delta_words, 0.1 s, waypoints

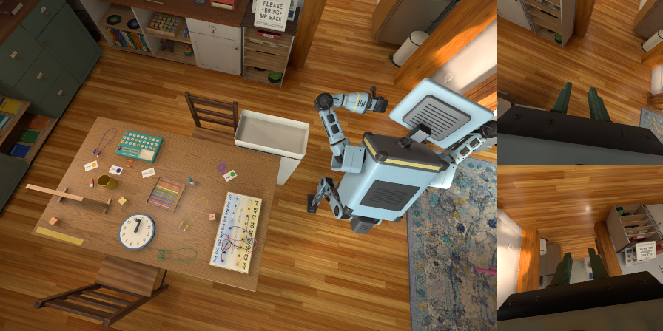R 1055 1099 822, 2 71 71, -100 0 3, 32. L 775 1099 866, 1 71 71, 100 0 -1, 32. Base. Camera 1417, 3 94 34, 100 -4 0

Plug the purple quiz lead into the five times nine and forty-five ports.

R left 1 down 1 tipaway 0 L left 1 down 1 away 1 tipaway 0 B532492528
